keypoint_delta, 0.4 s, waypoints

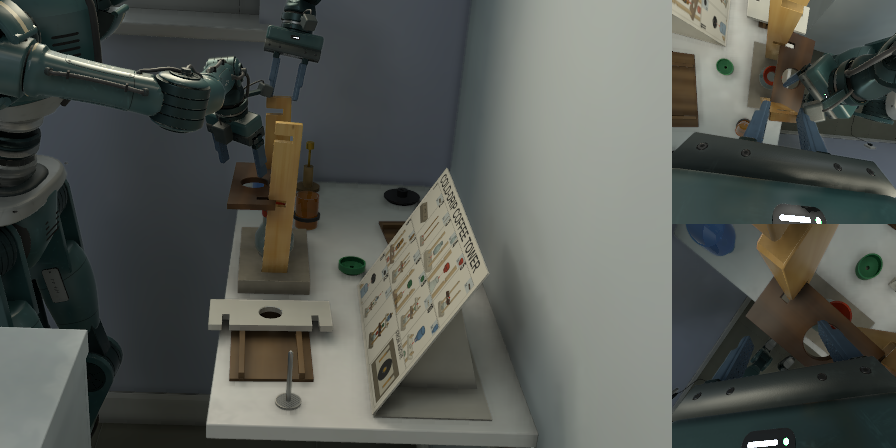R -145 687 1741, 16 95 26, 81 2 -59, 90. L -69 543 1769, -15 92 -37, -99 -16 0, 38. Base. Camera 890, 3 42 91, 100 -6 0

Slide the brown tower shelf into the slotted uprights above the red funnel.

R484501508532502503486503456 L499519500506503504498500504 B500500500
